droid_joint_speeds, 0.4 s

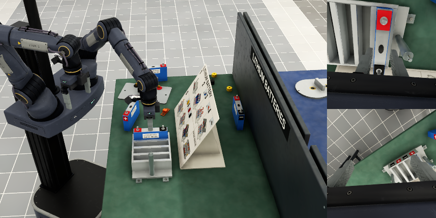R joints 2 2 14 97 -20 85 14, 375 -243 1201, 0 0 -100, 0 100 0, 110. L joints -34 64 -17 60 -3 66 57, 568 -36 981, 0 0 -100, -50 87 0, 33. Torso joints 583. Base. Camera 1271 -1191 2071, -39 70 -60, 89 46 -3

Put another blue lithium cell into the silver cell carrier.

[-0.03, 0.04, 0.03, 0.05, 0.00, -0.05, -0.06, 0.36, 0.02, -0.48, -0.06, 0.56, -0.06, -0.11, -0.11, 0.70, 0.000, 0.000, 0.000, 0.000]
